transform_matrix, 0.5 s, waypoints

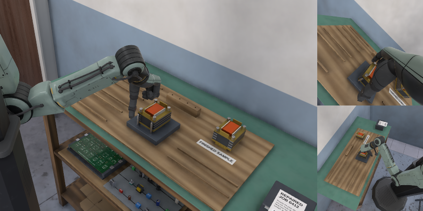R 204 -449 124, 0 0 -100, 82 -57 0, 82, tips 19 -13 148, 20 125 148, 8 53 90, -13 49 80. Base. Camera -632 -324 744, 79 -18 -59, -16 -98 9
matrix: 0.574 0.819 0.000 0.204 0.819 -0.574 -0.003 -0.449 -0.002 0.001 -1.000 0.124; gripper: 0.082; thumb: 0.019 -0.013 0.148; index: 0.020 0.125 0.148; middle: 0.008 0.053 0.090; ring: -0.013 0.049 0.080
base: 0.000 0.000 0.000

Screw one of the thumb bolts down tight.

matrix: 0.574 0.819 0.000 0.201 0.819 -0.574 -0.002 -0.452 -0.002 0.001 -1.000 0.128; gripper: 0.056; thumb: 0.019 0.006 0.149; index: 0.019 0.106 0.150
